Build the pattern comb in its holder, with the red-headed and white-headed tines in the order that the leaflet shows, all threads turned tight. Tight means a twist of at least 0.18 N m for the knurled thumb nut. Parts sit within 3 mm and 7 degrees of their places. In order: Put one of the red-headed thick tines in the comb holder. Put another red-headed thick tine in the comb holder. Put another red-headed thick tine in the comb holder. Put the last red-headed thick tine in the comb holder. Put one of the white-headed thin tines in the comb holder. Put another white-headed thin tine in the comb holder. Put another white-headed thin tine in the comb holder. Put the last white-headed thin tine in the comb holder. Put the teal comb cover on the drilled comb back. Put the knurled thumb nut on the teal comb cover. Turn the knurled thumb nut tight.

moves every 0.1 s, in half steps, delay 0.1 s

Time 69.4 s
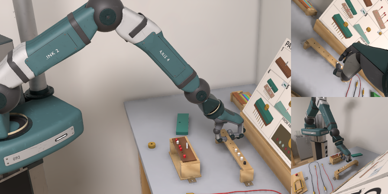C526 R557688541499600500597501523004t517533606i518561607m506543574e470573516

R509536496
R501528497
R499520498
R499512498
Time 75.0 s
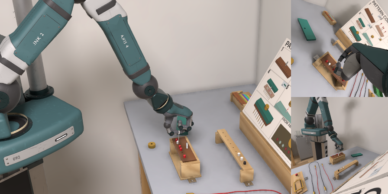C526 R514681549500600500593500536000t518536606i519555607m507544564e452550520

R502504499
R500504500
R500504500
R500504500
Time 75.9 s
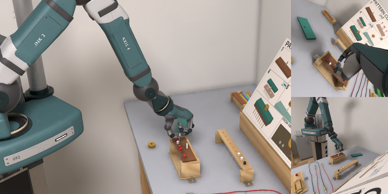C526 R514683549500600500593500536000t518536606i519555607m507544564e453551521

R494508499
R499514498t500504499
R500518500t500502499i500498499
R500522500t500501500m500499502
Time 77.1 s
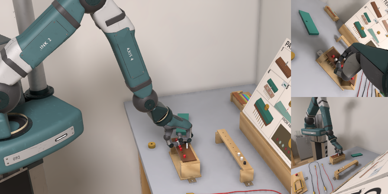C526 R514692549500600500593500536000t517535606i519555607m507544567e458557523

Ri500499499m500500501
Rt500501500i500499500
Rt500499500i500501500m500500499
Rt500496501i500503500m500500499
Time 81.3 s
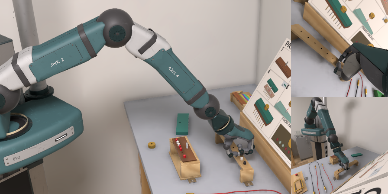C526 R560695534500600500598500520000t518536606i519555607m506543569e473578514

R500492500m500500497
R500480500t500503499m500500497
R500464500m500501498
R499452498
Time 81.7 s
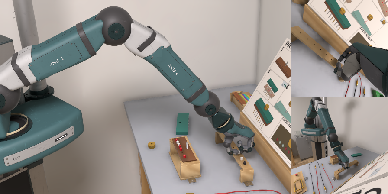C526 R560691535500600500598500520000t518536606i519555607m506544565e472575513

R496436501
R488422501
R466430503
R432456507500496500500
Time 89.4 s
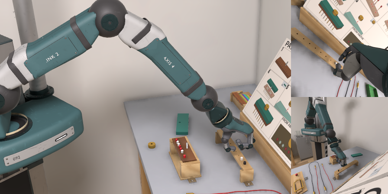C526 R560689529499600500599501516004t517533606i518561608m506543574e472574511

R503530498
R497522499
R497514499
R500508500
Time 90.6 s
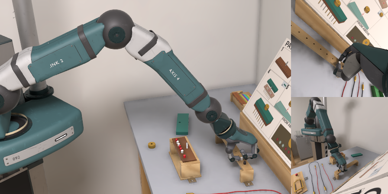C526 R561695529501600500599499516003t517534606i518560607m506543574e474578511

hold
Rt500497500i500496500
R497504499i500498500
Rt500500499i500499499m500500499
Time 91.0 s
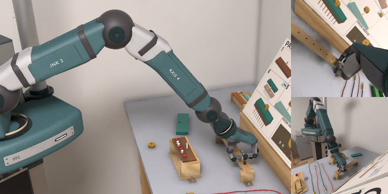C526 R561695529501600500599499516000t517535606i519556608m506543574e474578511

Rt501504499i501498499m500500497
hold
Rm500500497
Rt500502499i500497500m500500497
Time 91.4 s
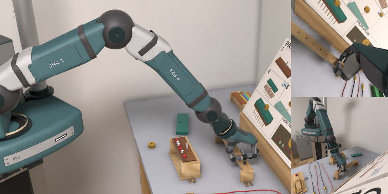C526 R561695529501600500599499516000t518536606i519556607m506543572e474578511

Rm500500497
R497500499m500500497
R497494499t500503499i500497499m500500497
R499482498
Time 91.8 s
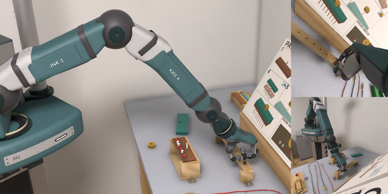C526 R561695529500600500599500516000t518536606i519555607m506543568e474577511

R500464500m500501498
R500450500
R496436501
R488422501
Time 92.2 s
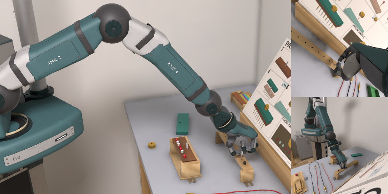C526 R561684529501600500599499516000t517536606i519555607m506544565e470570510

R463428506499498503500
R430456511498496501500
R407482516500494500500
R399496518500494500500
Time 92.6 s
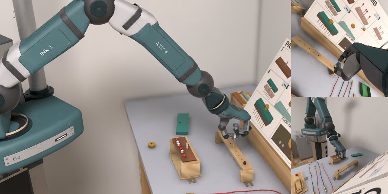C526 R547674531501600500598499518000t517536606i519555607m506544565e461556511

R399502518499492503500
R400504516499492503500
R406504517501492502500
R419504516501494502500
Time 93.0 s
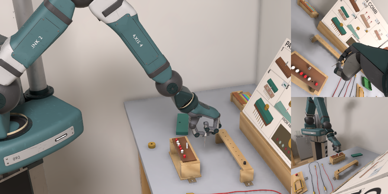C526 R528674534500600500597500523000t517536606i519555607m506544565e452547512

R438504512501494502500
R456502510
R474500505
R489500502498498501500
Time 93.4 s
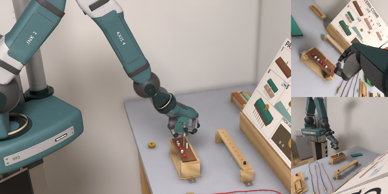C526 R516674536500600500596500526000t517536606i519555607m506544565e448544513

hold
hold
hold
hold
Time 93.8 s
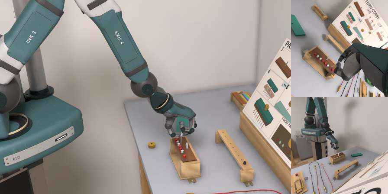C526 R515674536500600500596500527000t517536606i519555607m506544565e448544513

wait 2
R496510501
R494520499
R499522498
R507516496500502500500
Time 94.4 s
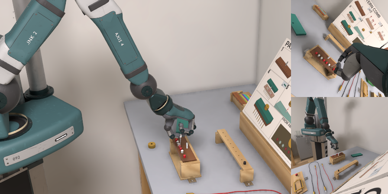C526 R515677536500600500596500527000t517536606i519555607m506544565e450546514

R507514496
R506512498
R508508497
R506506498
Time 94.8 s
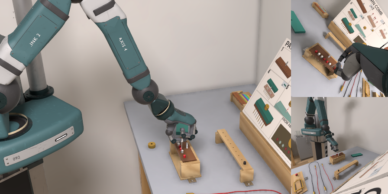C526 R516680535500600500596500527000t517536606i519555607m506544565e452548514

R503506498
R502506499
R502504499502502499500
R502504499
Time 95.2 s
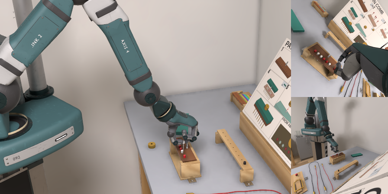C526 R517682535500600500597500526000t517536606i519555607m506544565e454549514

R501506497500500500500
hold
R500502500
hold
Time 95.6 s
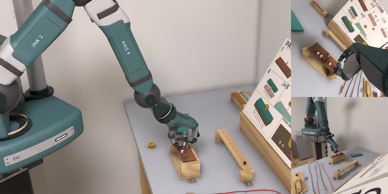C526 R517682535500600500597500526000t517536606i519555607m506544565e454550514

hold
R496500498t501504499i501496498m500500499
R493502497t501505498m500500498
R494508499i501495498
R497516499
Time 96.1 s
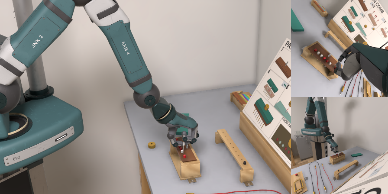C526 R516683535500600500597500526000t517536606i519555607m506544564e454550514

R500520500m500501499
R500522500
R498522501
R500522500
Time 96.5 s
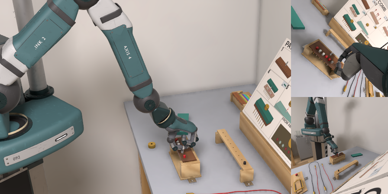C526 R516688535500600500597500526000t517536606i519555608m506545563e458554515

R500520500
R500518500
hold
hold
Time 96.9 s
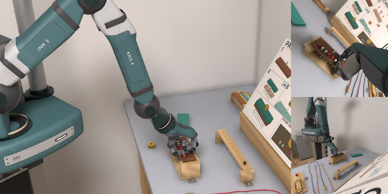C526 R516692535500600500597500526000t517536606i519555608m506545563e460556516

R499500498
hold
Rt501503499i501496498
Rt500501499i500499499
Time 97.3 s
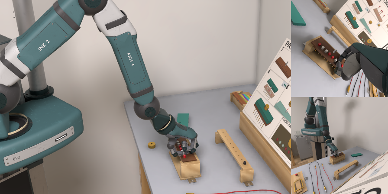C526 R516692535500600500597500526000t518536606i519555608m506545563e460556516

Rt500499500i500501500
Rt500497500i499503500
Rt500496501i499504500
Ri500503500
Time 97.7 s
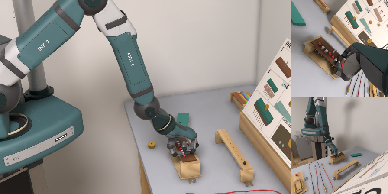C526 R516692535500600500597500526002t517534606i519557608m506545563e460556516

Rt500500499i500503500m500499504
Rt500501499i500502500m500499505
Rm500499506
R500498500m500500505
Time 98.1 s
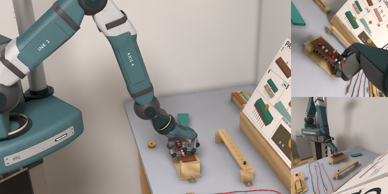C526 R516692535500600500597500526004t517533606i518560608m506544567e460556516

R500494500m500499505
R500476500m500500504
R499456503
R501446523506502501500m500500502
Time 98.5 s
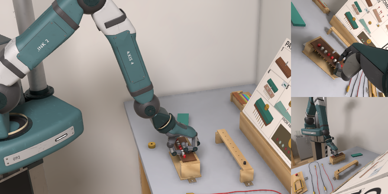C526 R516688535500600500597500526004t517533606i518561608m506544573e457553515

R503450551511506502500
R505472579515506504500
R508494598515502504500
R506502606515502504500
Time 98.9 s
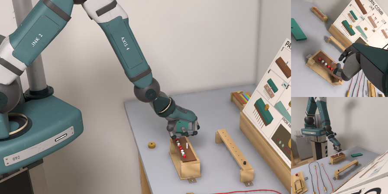C526 R518680551498599510597500523004t517533606i518561608m506543574e453551520

R506504609517502503500
R506504609518504502500
R504504610519504504500
R503504609519504504500
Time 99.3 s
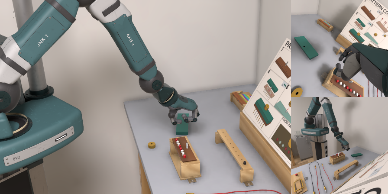C526 R519681575495597523598500520004t517533606i518561608m506543574e453556530

R505506608519504504500
R505508608519506504500
R504514603521506503500
R504528584520508501500
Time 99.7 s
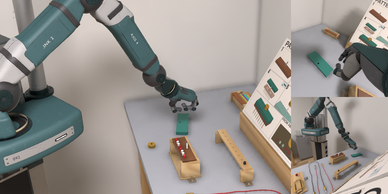C526 R521682596493594535599501517004t517533606i518561608m506543574e454564540

R502538561517508501500
R502538535513506501500
R500532514507504500500
R499518503504502499500
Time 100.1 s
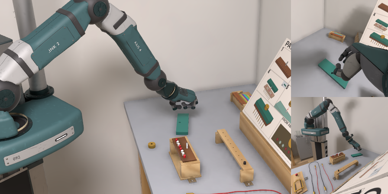C526 R521690608494589545599501512004t517533606i518561608m506543574e456573546

hold
hold
R499500498
Rt501496505i499505506
Rt501485514i497518515
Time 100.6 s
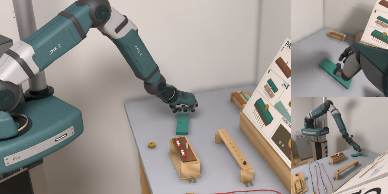C526 R521691608494589546599500512004t517533606i518561608m506543574e456574546

Rt500469518i497534516
R500500500t500464512i499534509
Rt497471503i500525500
Rt497484498
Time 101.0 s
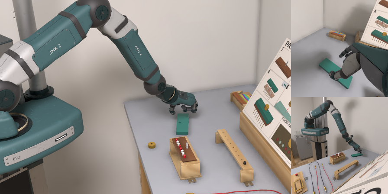C526 R521691608494589546599500512058t518498625i515599625m506543574e457574546

hold
hold
hold
R498520497t500508501i500492502
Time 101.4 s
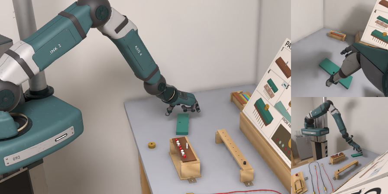C526 R521691608494589546599500512072t515488623i515606624m506543574e457574546

R497540495t500516502i500482502
R499542498t500515501
R502534499t500512500i500488500
R499528498t500510500i500496500
